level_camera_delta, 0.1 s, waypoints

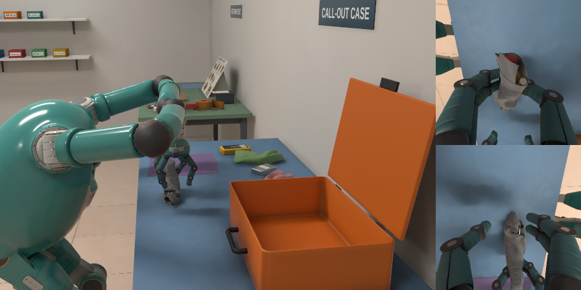R -136 530 1451, 0 100 0, -99 0 -14, 60, tips 0 -39 146, 12 38 147, -12 38 147. L -170 552 1589, 1 100 0, 99 -1 15, 18, tips 0 18 145, 12 -17 146, -12 -17 146. Base. Camera 1419, 0 27 96, 100 1 0

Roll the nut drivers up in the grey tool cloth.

R499500500501500500501t500500500i500499500m500501500 L497489500500500499485t500497499i500503499m500503499 B500500500
